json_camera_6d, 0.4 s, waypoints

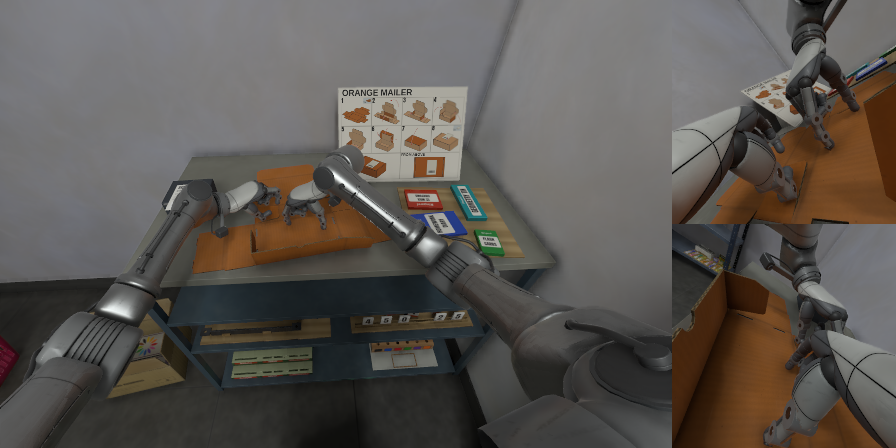R -91 1 802, -1 72 70, -98 -15 14, 60, tips 10 -4 133, 14 97 135, 7 47 79, -11 44 70. L -186 -46 838, 42 32 85, -60 80 0, 11, tips 17 -34 122, 18 -74 124, 7 -47 80, -11 -44 71. Base. Head -19 44. Camera 1409, 0 -73 -69
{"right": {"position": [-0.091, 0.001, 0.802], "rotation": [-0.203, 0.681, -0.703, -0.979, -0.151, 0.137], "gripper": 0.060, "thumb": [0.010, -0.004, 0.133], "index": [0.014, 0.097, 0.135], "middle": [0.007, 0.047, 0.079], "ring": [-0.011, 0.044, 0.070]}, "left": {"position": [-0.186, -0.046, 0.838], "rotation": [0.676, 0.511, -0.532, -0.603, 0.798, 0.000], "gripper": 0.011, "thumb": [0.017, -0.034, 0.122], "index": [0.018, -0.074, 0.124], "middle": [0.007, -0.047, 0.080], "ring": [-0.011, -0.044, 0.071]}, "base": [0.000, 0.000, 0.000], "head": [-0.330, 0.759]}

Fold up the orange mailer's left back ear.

{"right": {"position": [-0.091, 0.017, 0.816], "rotation": [-0.194, 0.674, -0.713, -0.981, -0.131, 0.143], "gripper": 0.045, "thumb": [0.011, 0.002, 0.134], "index": [0.016, 0.100, 0.136], "middle": [0.007, 0.047, 0.078], "ring": [-0.011, 0.044, 0.070]}, "left": {"position": [-0.220, -0.068, 0.806], "rotation": [0.676, 0.507, -0.535, -0.641, 0.763, -0.087], "gripper": 0.020, "thumb": [0.016, -0.024, 0.122], "index": [0.018, -0.074, 0.124], "middle": [0.007, -0.047, 0.080], "ring": [-0.011, -0.043, 0.071]}, "base": [0.000, 0.000, 0.000], "head": [-0.328, 0.759]}
